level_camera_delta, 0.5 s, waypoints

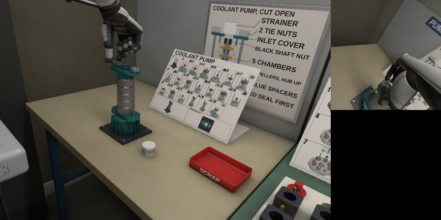R -154 203 822, 1 100 0, 31 0 95, 11, tips 24 41 155, 25 85 157, 9 61 102, -14 57 91, -30 56 82. Base. Camera 457, 3 41 91, 100 -7 0

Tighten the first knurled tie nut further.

R500502498500537500489t502522491i504481489m500500491r500501492l500502493
